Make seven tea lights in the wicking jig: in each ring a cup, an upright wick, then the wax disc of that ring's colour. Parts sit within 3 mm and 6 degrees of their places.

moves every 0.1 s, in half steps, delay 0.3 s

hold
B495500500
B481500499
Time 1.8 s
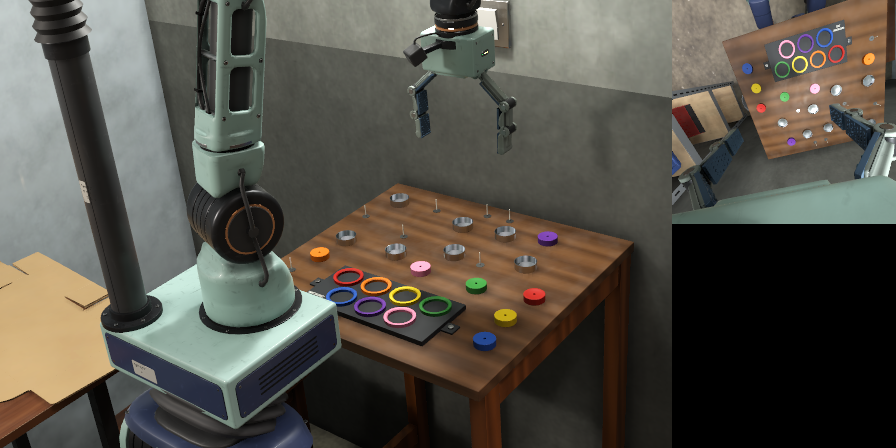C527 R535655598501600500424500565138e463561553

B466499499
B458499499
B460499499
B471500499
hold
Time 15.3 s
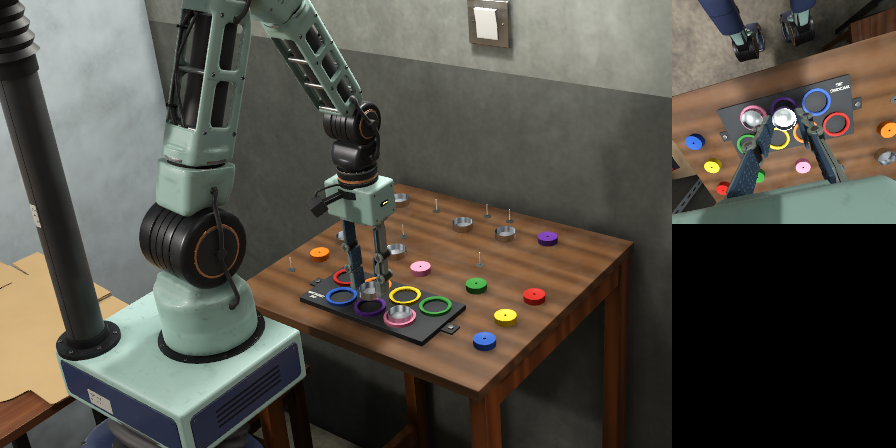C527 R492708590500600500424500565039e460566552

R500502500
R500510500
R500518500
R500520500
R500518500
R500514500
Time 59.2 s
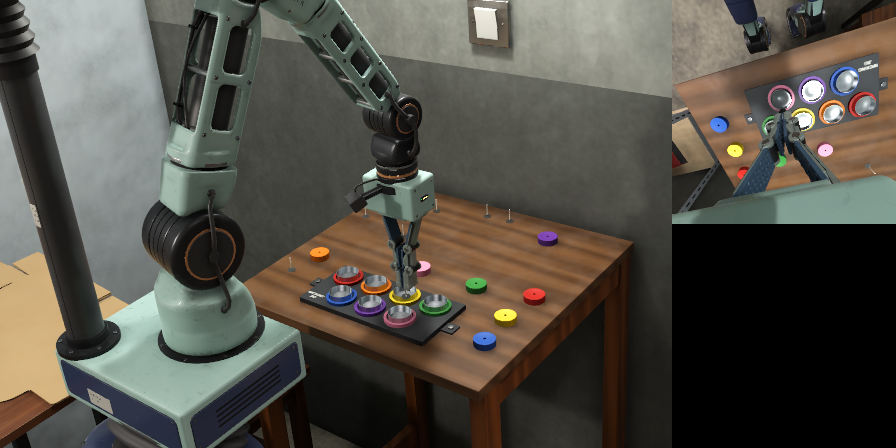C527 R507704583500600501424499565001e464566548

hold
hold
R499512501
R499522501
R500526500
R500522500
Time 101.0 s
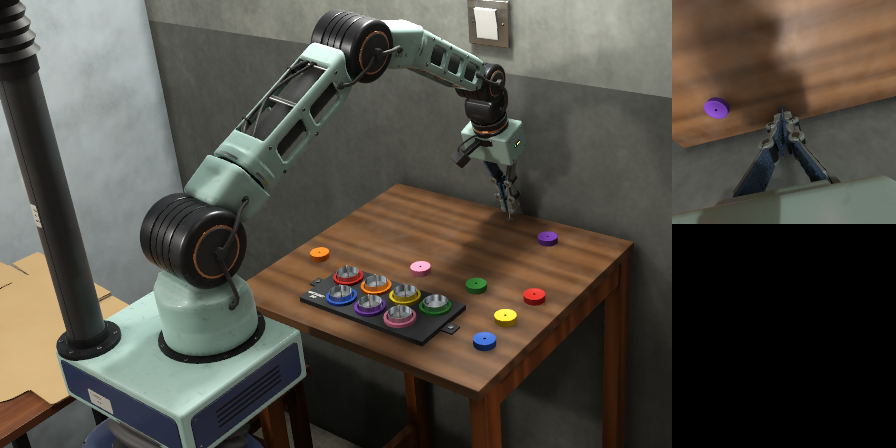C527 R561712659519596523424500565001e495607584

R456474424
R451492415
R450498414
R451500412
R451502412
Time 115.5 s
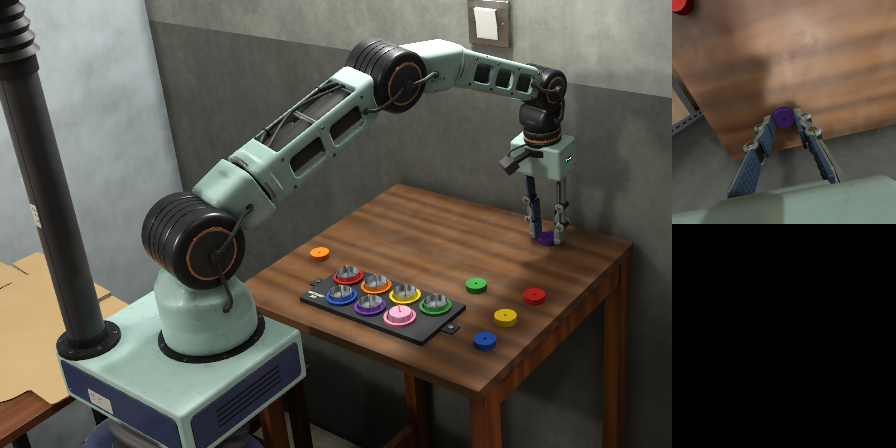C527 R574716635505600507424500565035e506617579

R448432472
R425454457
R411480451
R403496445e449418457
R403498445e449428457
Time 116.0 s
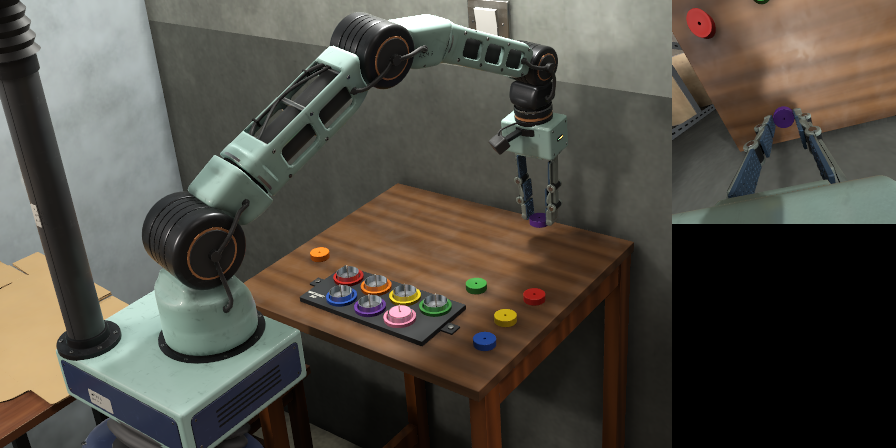C527 R567702631506600507424500565035e498598573

R403500445
R401500443
R401500443
R404500446
R402502448
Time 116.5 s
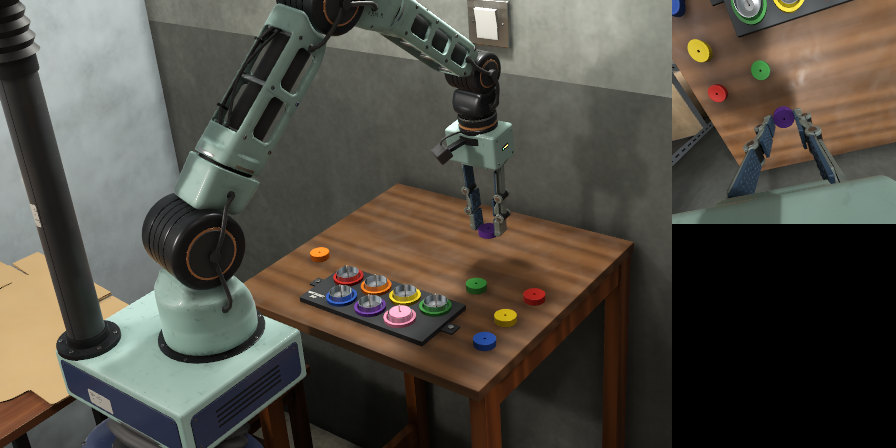C527 R543700618506600508424500565035e486581564

R404500446
R403500445
R407500447
R411502451
R425502457
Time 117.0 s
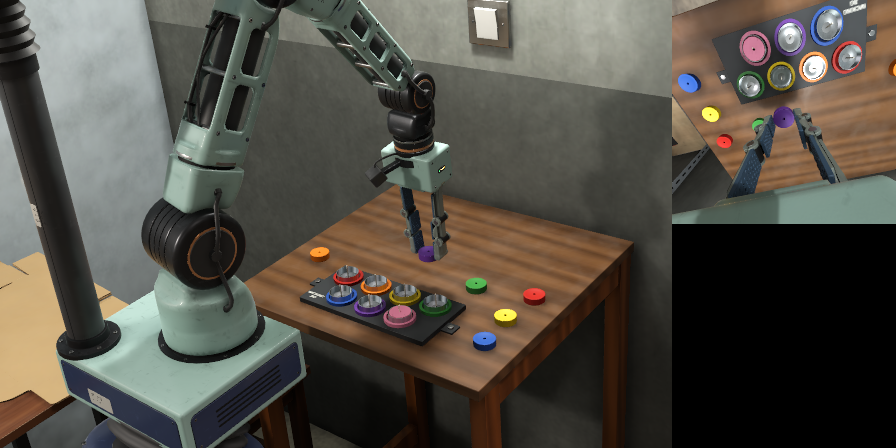C527 R516700603506600507424500565035e469569554

R444506467
R466508480499500501500
R483506493
hold
hold
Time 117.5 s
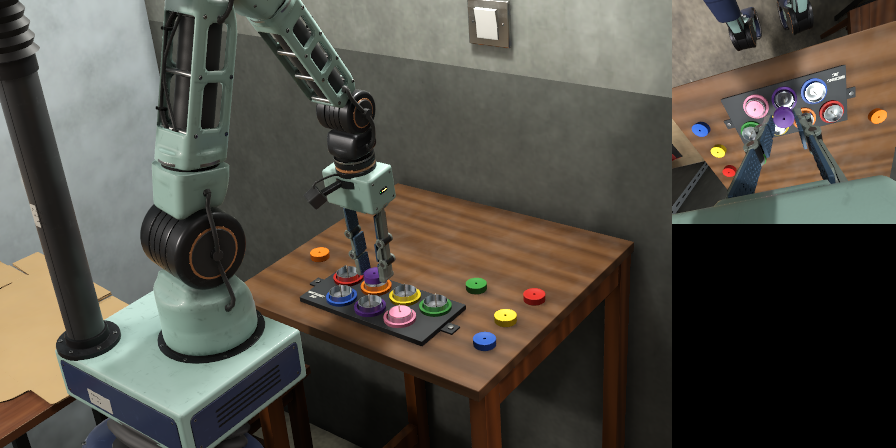C527 R493701591506600507424500565035e454562545

hold
hold
hold
R500514500
R500526500
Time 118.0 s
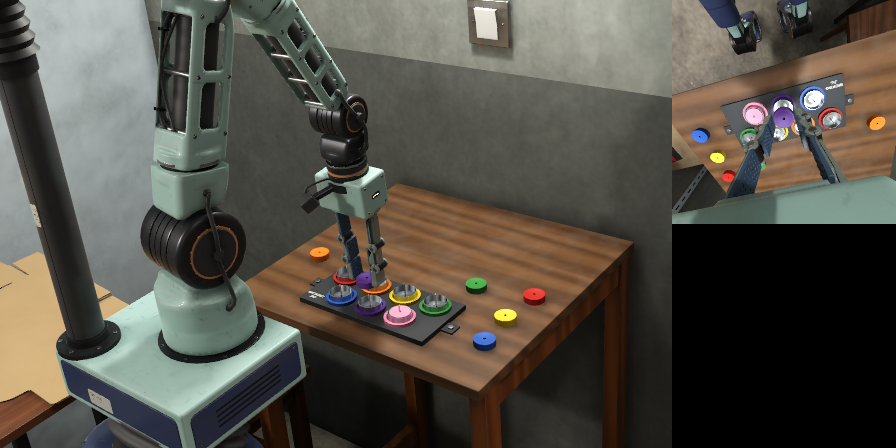C527 R492702590506600507424500565035e454562545

R501530499
R501528499
R500524500
R500520500
R500516500
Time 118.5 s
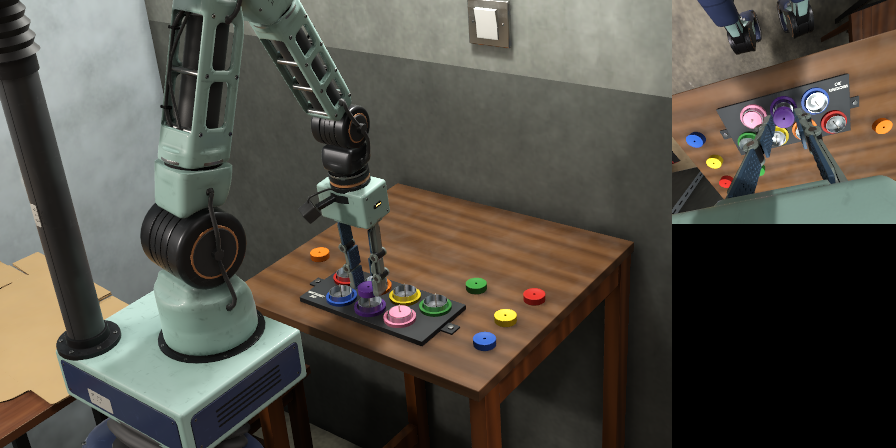C527 R492707590505600507424500565035e457564548

R500512500
hold
hold
hold
R500500500500500500511
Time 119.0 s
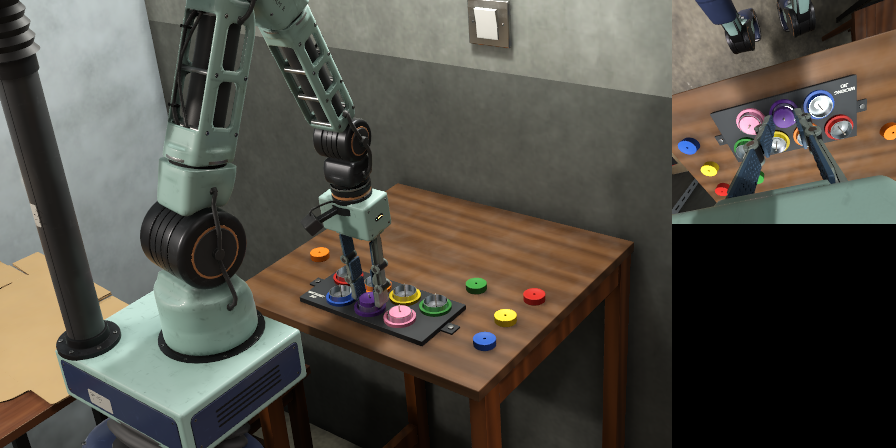C527 R492712590505600507424500565035e462566552

hold
hold
hold
hold
hold
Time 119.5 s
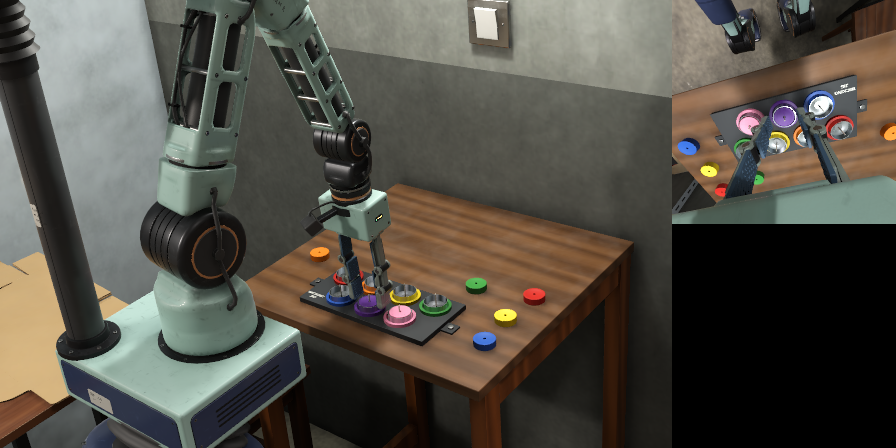C527 R492712590506600507424500565046e462566552

R500480500
R507462496
R535464477499500501500
R563478457497500503500
R579490448497500503500
R581498444496500504500
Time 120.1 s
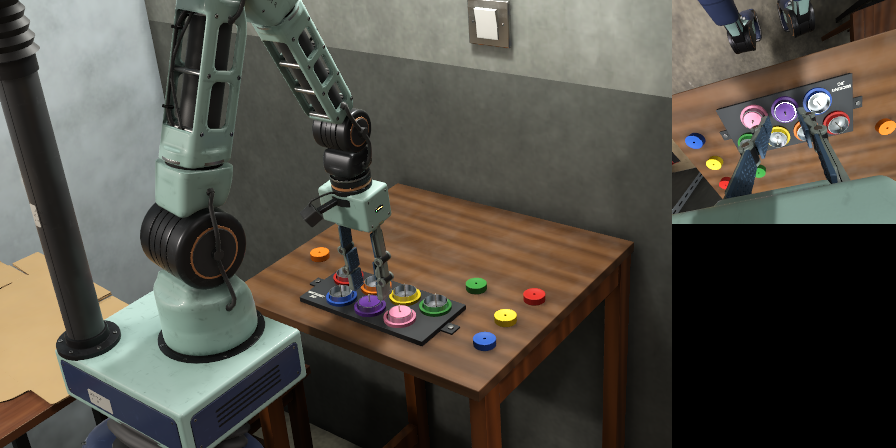C527 R495706588505600506424500565046e459564547

R581500444
R581500444496500501500
R581502444496500501500
R580504445494500503500
R571508450
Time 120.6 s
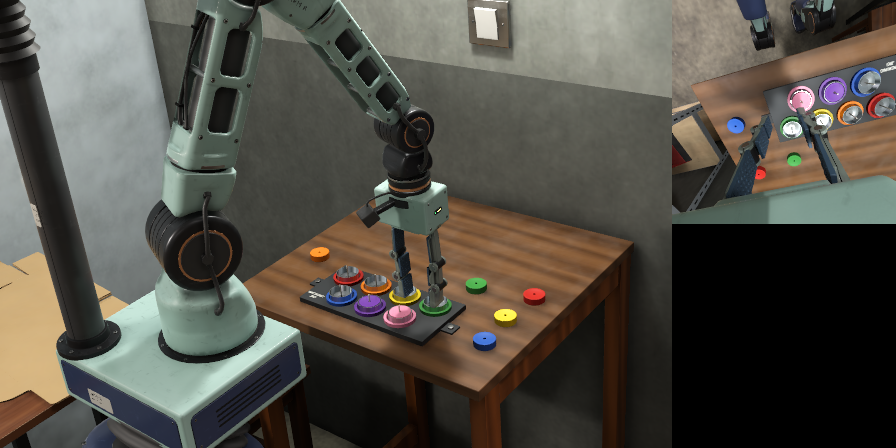C527 R515704574502600504424499565046e466565544

R558514459497500500500
R538518474497500500500
R521520487
R507512496
R501504499
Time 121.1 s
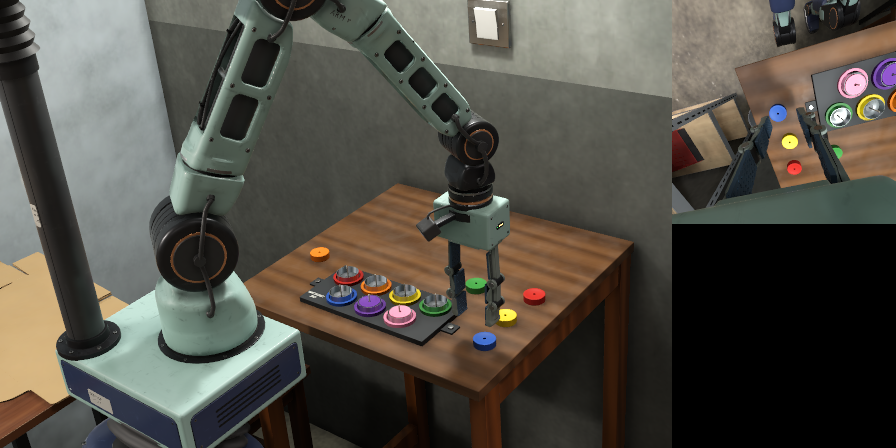C527 R535707560500600500424499565046e480571541

hold
R499500501
hold
hold
R500516500
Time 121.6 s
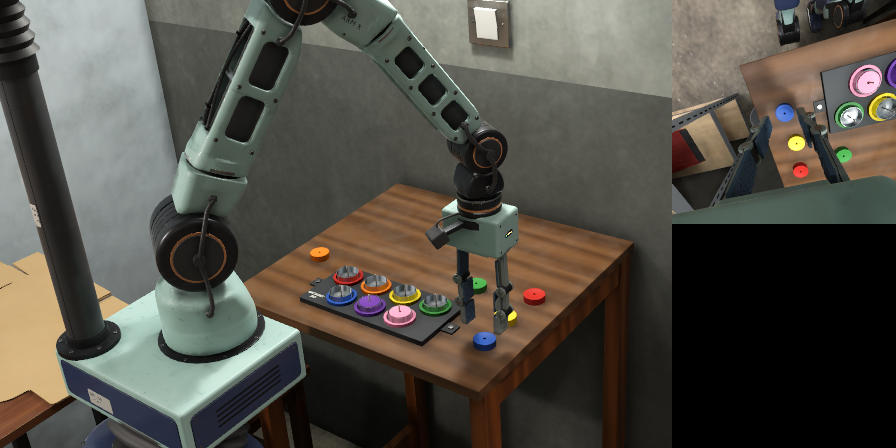C527 R535709560500600500424500565046e482572542

R500532500
R500534500
R499526501
R497514500
hold
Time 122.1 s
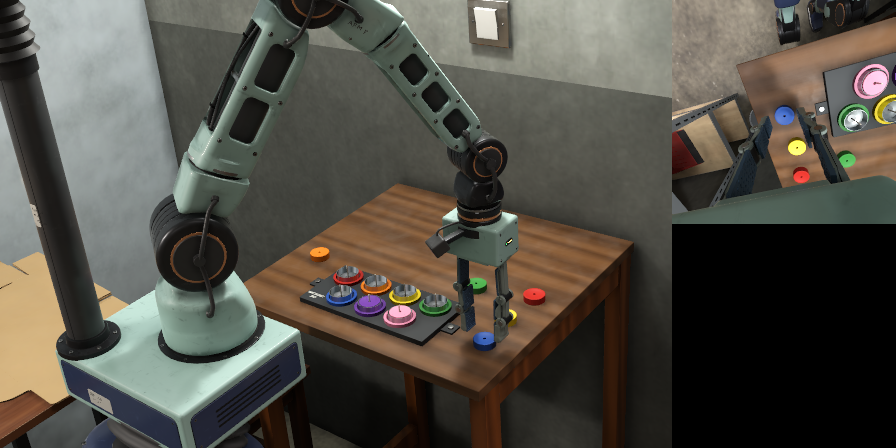C527 R536713560500600500424500565046e484574543

R500500500
hold
hold
hold
R500500500500500500487
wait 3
